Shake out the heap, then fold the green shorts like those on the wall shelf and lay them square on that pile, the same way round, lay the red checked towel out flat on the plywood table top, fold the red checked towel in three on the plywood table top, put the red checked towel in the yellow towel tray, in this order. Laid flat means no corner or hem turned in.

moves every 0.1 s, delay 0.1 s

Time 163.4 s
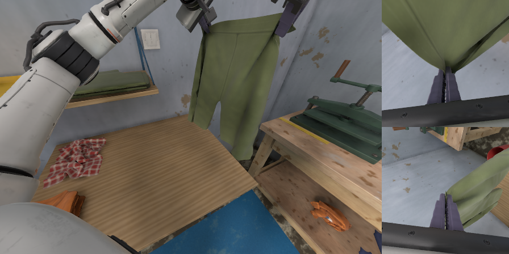C538 R554502344528557577436571471003e586503253 L515500406532538587435576491003e436514318 E526537

hold
hold
hold
hold
hold
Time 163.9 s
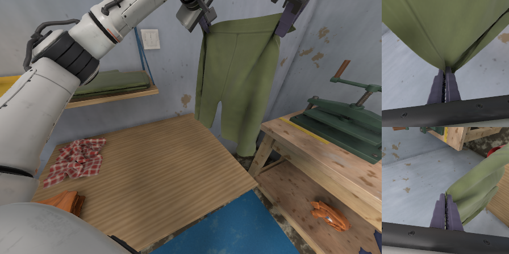C538 R554502344528557577436571471003e586503253 L515500406532538587435576491003e436514318 E526537

hold
hold
hold
hold
hold
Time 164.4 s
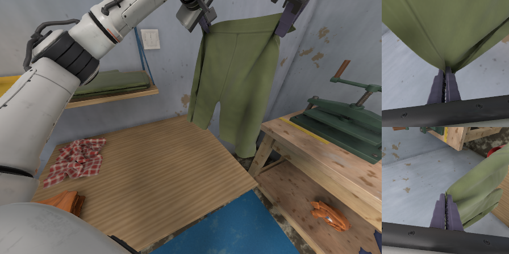C538 R554502344528557577436571471003e586503253 L515500406532538587435576491003e436514318 E526537

hold
hold
hold
hold
hold
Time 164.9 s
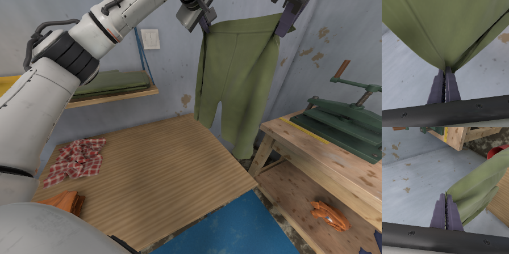C538 R554502344528557577436571471003e586503253 L515500406532538587435576491003e436514318 E526537

hold
hold
hold
hold
hold
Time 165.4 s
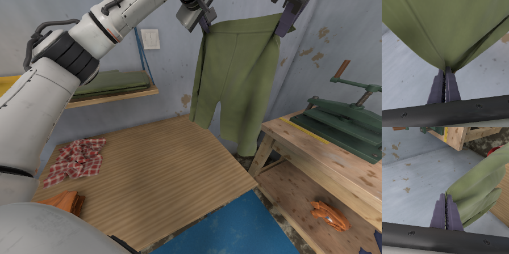C538 R554502344528557577436571471003e586503253 L515500406532538587435576491003e436514318 E526537

hold
hold
hold
hold
hold
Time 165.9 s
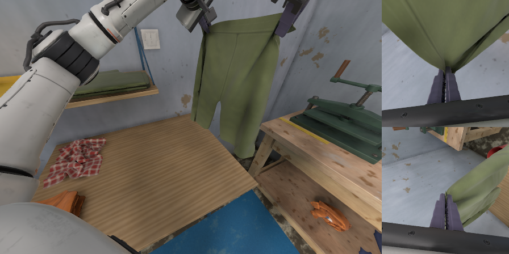C538 R554502344528557577436571471003e586503253 L515500406532538587435576491003e436514318 E526537

hold
hold
hold
hold
hold
